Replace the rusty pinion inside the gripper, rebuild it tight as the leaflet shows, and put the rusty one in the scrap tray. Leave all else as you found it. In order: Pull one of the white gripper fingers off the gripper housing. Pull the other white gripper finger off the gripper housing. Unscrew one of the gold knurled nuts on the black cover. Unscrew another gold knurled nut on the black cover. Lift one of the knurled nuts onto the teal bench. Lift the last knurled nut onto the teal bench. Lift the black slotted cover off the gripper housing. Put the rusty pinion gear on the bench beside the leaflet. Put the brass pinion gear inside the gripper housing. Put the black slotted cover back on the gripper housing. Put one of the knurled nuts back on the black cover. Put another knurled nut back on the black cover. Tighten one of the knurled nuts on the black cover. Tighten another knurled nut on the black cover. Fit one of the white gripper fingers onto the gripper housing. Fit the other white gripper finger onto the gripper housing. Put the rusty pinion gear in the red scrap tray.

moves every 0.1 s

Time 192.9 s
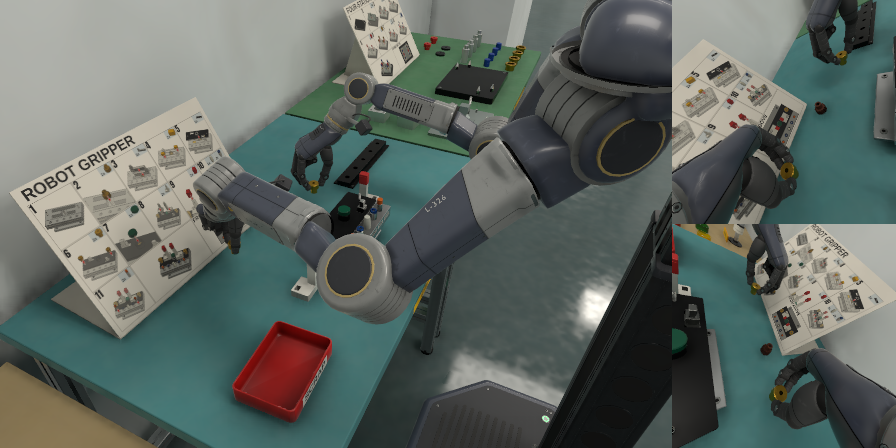C538 R486657489500600500404500472016t516531625i524564626m507563625r490542556l478541551e581626473 L448656435499600500535500406017t514471624i524438626m506439625r490458557l478459551e507604352

R513454492 L518454501r500498499e496490487
R524464486 L534466502e502498484
R535479479 L546481502
R542492474 L553493502
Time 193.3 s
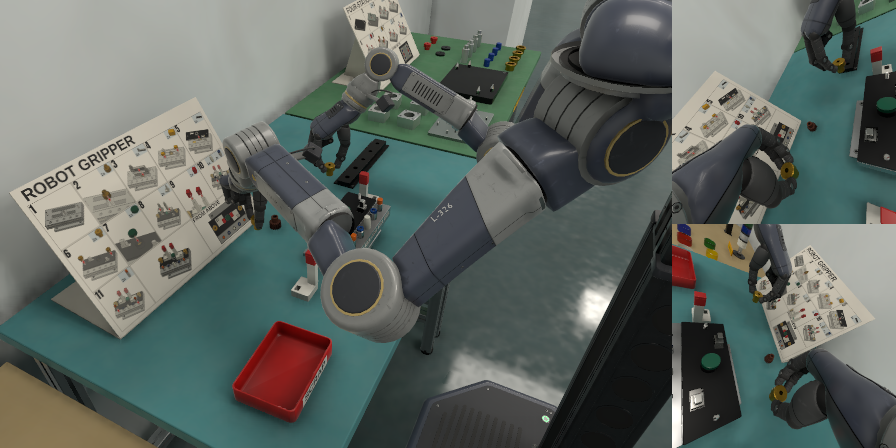C538 R498644482499600500404499473016t516531625i524564626m507563625r490543556l478542551e584628472 L464644436499600500535500406017t515470624i524438626m506439625r490457556l478458551e509603345

R543499473 L556499503
R539502476 L555500503e517514491
R526510484 L553500503e515512493
R512516492 L548501503
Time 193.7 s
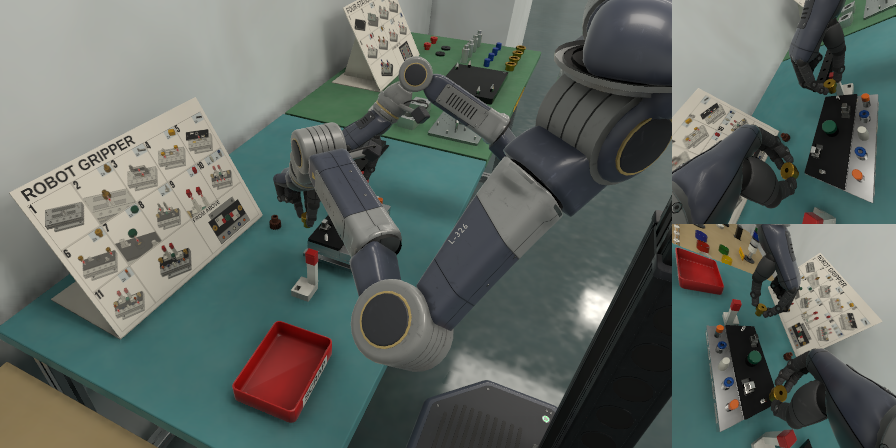C538 R511646474500600500404500473016t516531625i524564626m507563625r490543556l478542551e598633465 L487644437499600500535500406017t515470624i524438626m506439625r490457556l478458551e517610340

R504511498 L532509502
L515514501
R501500500 L506510501
L502503500
